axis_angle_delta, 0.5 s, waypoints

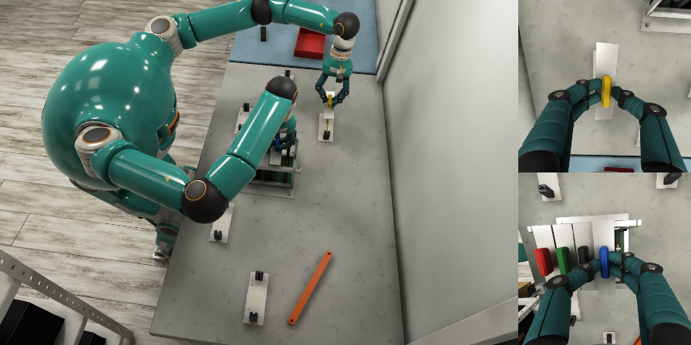R 497 -43 147, -2 18 -98, 100 3 -1, 6, tips 0 -12 145, 12 12 146, -12 12 146. L 640 176 134, 0 -17 -99, -100 -3 1, 11, tips 0 17 146, 12 -11 147, -12 -12 147. Base. Camera 552 -678 921, -9 56 -83, 99 17 0

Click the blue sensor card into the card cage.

right position: 0.0 0.1 -2.8; rotation: -0.25 -0.56 0.79 0.6; gripper: 0.0; thumb: 0.0 3.1 -1.9; index: 0.0 -2.5 -1.3; middle: 0.0 -2.5 -1.3
left position: 0.0 0.0 0.0; rotation: 0.18 -0.70 -0.69 0.7; gripper: 0.0; thumb: 0.0 -3.4 -2.0; index: 0.0 2.5 -1.4; middle: 0.0 2.6 -1.4
base: 0.0 0.0 0.0
